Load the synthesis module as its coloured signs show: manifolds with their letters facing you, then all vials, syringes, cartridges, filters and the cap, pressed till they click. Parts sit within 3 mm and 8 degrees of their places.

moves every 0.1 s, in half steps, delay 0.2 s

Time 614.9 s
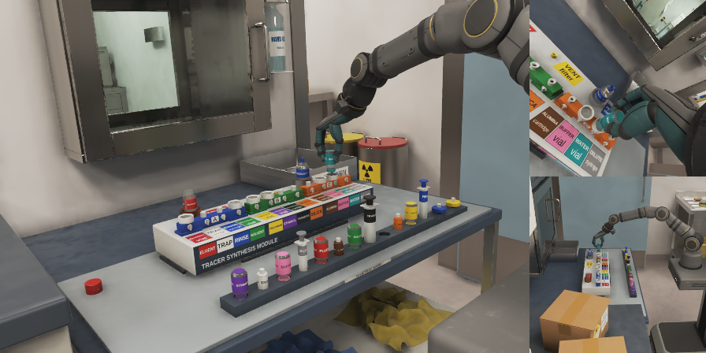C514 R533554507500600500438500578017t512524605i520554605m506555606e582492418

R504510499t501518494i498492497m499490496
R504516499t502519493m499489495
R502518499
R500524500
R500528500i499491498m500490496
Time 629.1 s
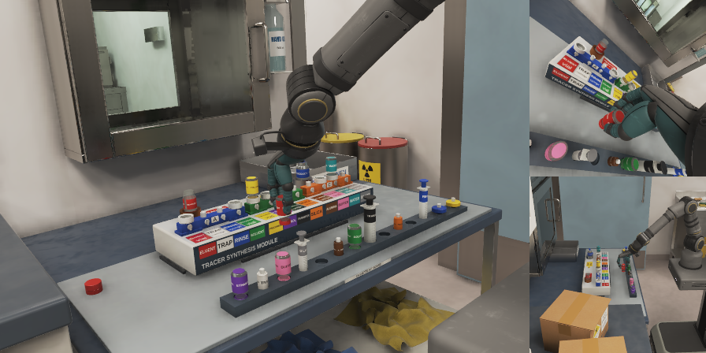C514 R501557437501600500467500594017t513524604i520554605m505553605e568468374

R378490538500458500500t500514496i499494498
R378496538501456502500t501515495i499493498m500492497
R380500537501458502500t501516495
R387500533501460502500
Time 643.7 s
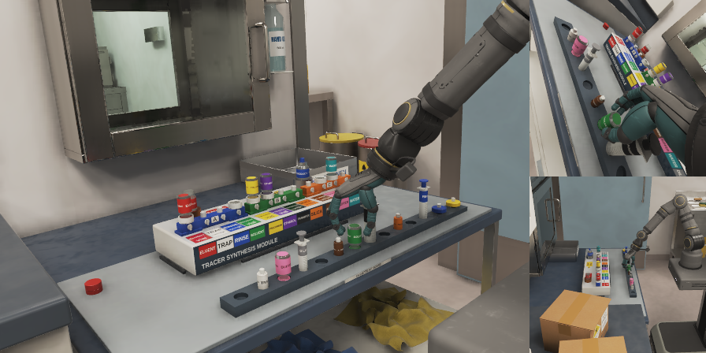C514 R534575445500600499407500537032t513517604i520561605m505561605e604475400

Rt500504500i500495500m500495500
Ri500495500m500495500
Rt500504500i500495500m500494500
Rt500499500i500495500m500499499
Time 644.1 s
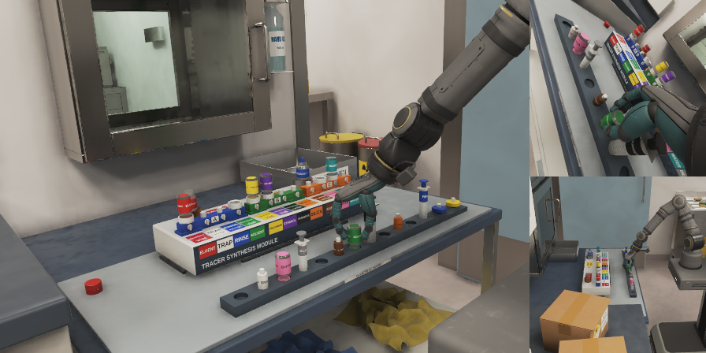C514 R534576445500600500407500537021t513521604i520555605m505555606e604476401

R500498500t500502500i500499500m500498499
R498488501t500510498i499497499m500496498
R497474503t501516496i499495498m500493498
R481446508500506500500t501513497i499496498m500494498
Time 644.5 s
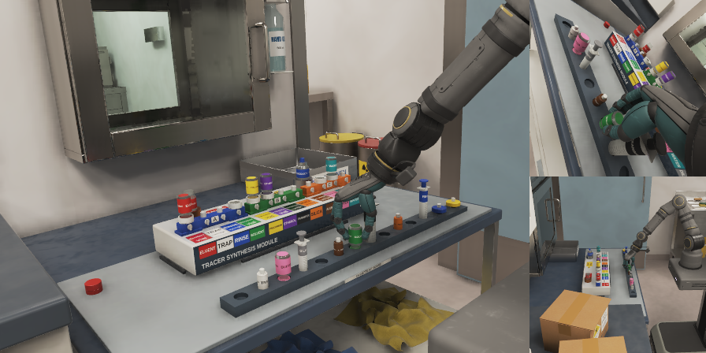C514 R534576445500600500407500537020t513521605i520552606m505553605e604476401

R463424515500510500500i499494498m500493498
R439412524500516500500
R423412530500520500500t501512497
R409420534500526500500
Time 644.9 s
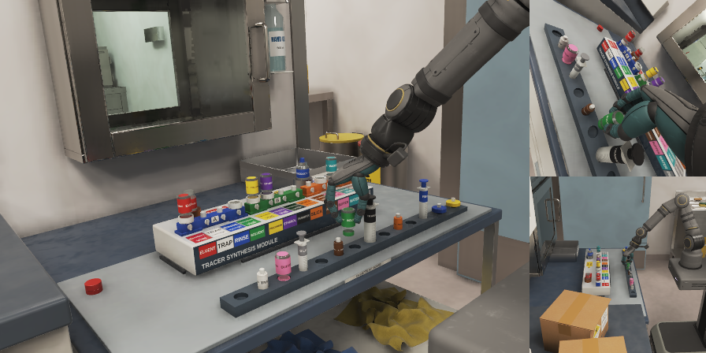C514 R531566446501600500408501540017t513523605i520552605m506553606e601472396

R398432537501528502500t501513496m499493497
R391454541501530502500t501514496
R386474545501532502500
R384490544500532500500t501515496i499493498m500492497
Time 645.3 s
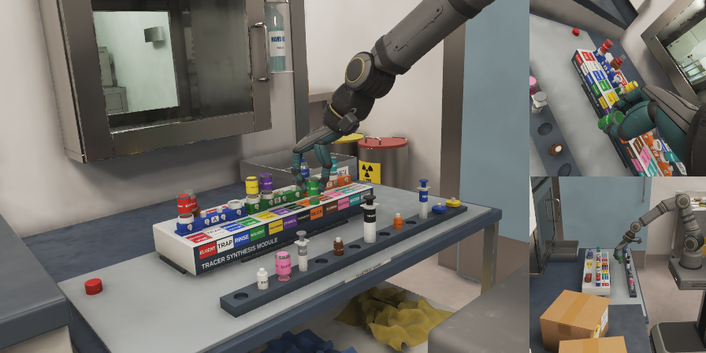C514 R515553452501600500415501553017t513523604i520552605m506553606e588469391

R382496543500532500500t501517495i499492498m500491497
R387500542501532502500
R393502540501530502500m499491496
R416506533501524502500
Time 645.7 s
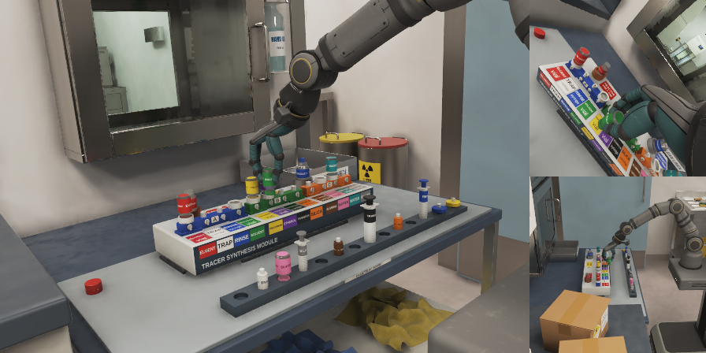C514 R495551460501600499427501568017t513523604i520552605m506553606e572474395

R441510523500516500500
R471514511
R488516505500504500500
R498514501
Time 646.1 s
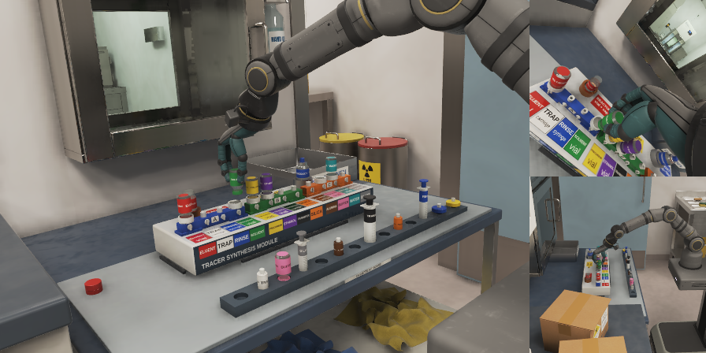C514 R481552465500600499437501578017t513523604i520552605m505552606e558483398

R501512502
R501506502501500502500
R501502502
hold
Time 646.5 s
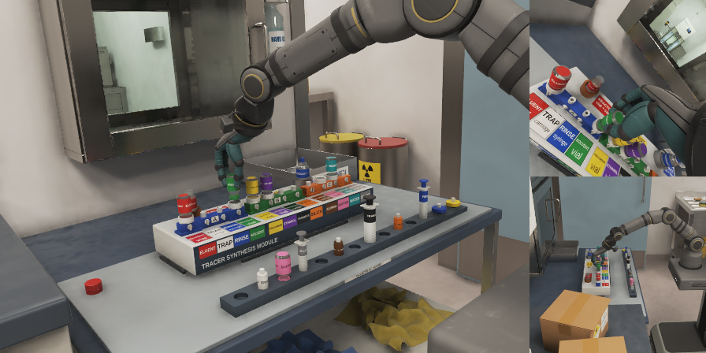C514 R480554465500600499438501578017t513523604i520552605m505552606e556485398

hold
R501504502t502520494i498491497m500490496
R501510504t502525491i498488496m499488495
R501516504t502526490i498488495m499488494
R500518503m499487494
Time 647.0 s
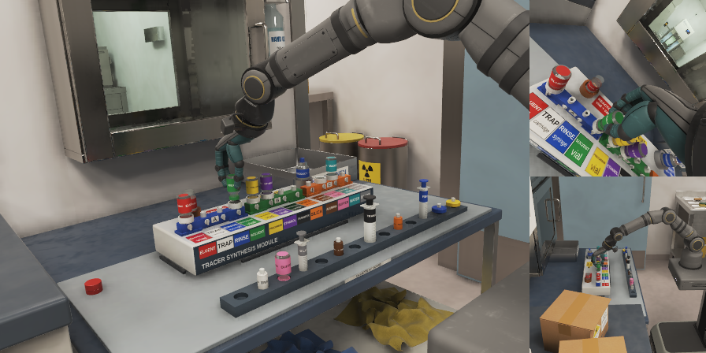C514 R480554465500600500438500578017t513523604i520552605m505552606e556485398

R501522502
R500528500t501518494i498492497m501490496
R501530502
R501534502t501519494
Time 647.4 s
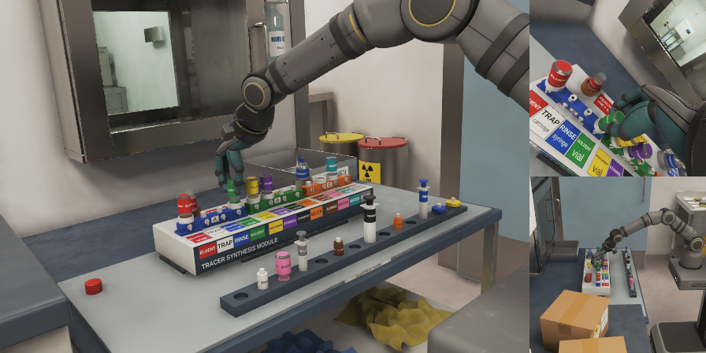C514 R480557466500600500438500578015t513524604i521551605m504552606e556486399

R503534500t501522492i498491496m499489495
Rt502525491i498490497
Rt502526490i498490496m499488494
hold
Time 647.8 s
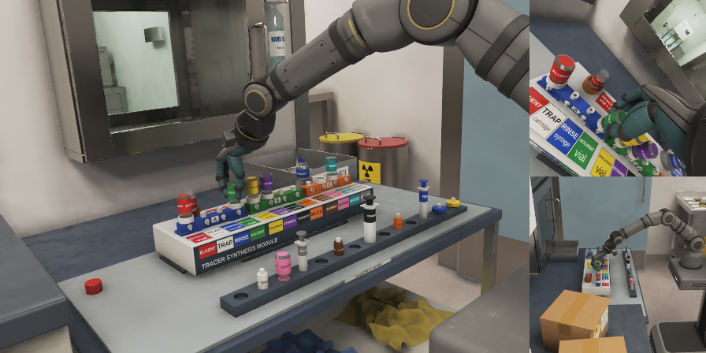C514 R480560466499600500438499578016t513523604i520550604m505552605e555487399

Rm500487495
R501518502t502519494i498492498m500490497
R503508503t501507498i499497499m500496499
R503498503t500499500i500501500m500501500
R503494503t500499500
Rt500499500i500502500m500502500
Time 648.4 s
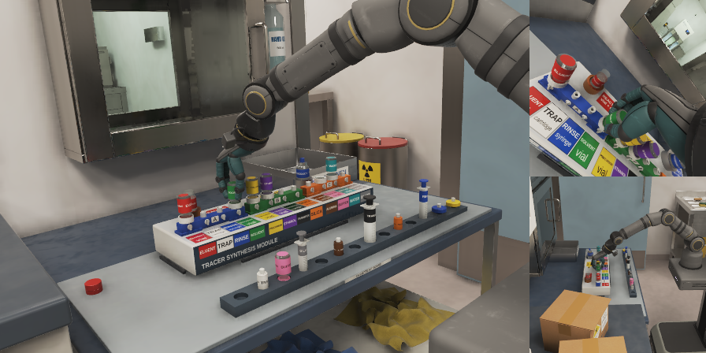C514 R480560466499600500438499578017t513523604i520551605m504553605e555487399

Rt500498500i500502500m500502500
R501494502t500495500i500507500m500506500
R501484502t500493500i500510500m500507500
R500470500t500496500i499508500m501506500
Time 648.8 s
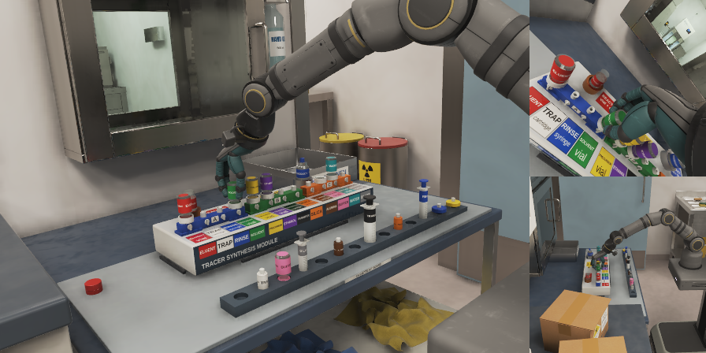C514 R480559466500600500438500578022t513520604i521554605m504556605e555486399

R503452497t500499500
R505444491
R514454470
R525474446
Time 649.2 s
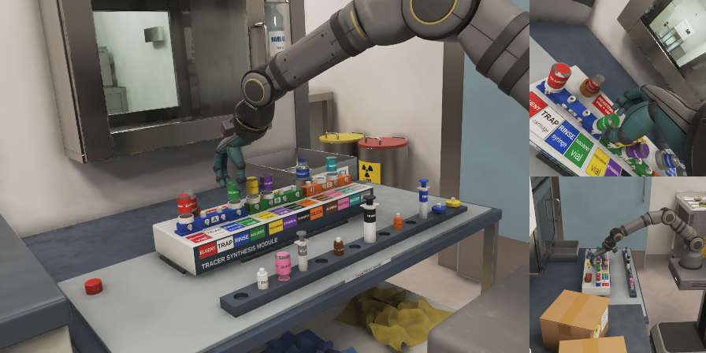C514 R480554466500600500438500579034t513516604i520563605m505562605e556485399

R538490417
R546500399
R550510388
R552522387499500498500
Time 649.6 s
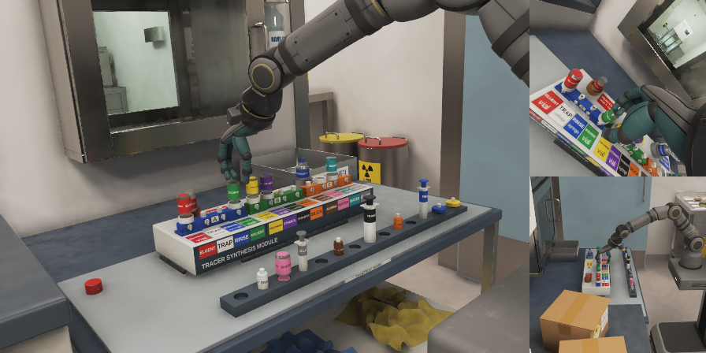C514 R485549456500600500438500578034t513516604i520563605m505563605e560478392

R550542391
R548558398
R545572403
R543574410
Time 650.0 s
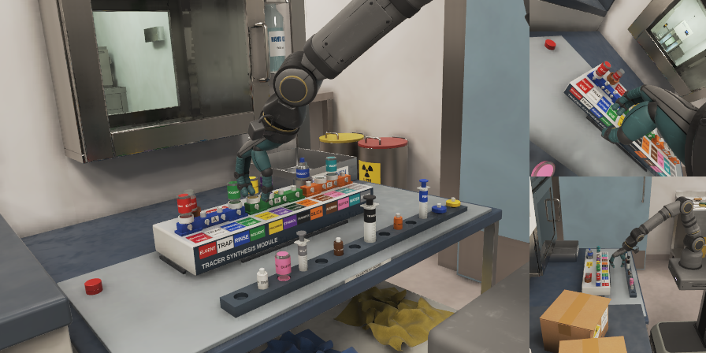C514 R494554437500600500438500579034t513516604i520563605m505563605e568469380

R534562425
R525546446
R513526471
R507514489
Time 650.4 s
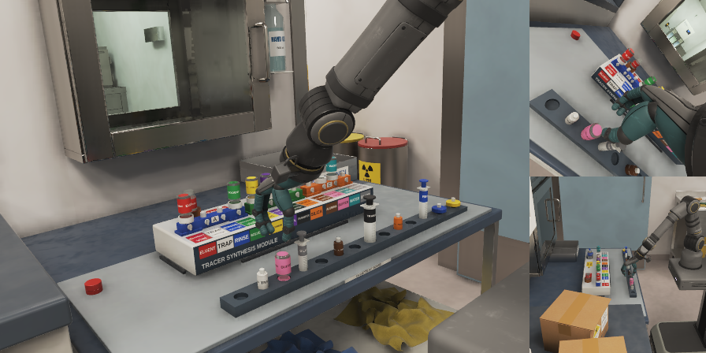C514 R500565422500600500438500578034t513516604i520563605m505563605e569467372

R502504499
hold
hold
R501516502e487506503
R501534502
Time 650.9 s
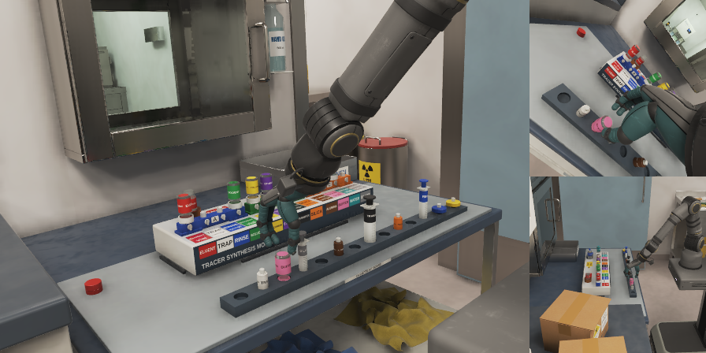C514 R502568419500600500438500579034t513516604i520563605m505563605e568467369

R501544502
R500540500t500503500i500498500m500497500
R500526500t500505500i500496500m500495500
R500516500t500505500m500495500
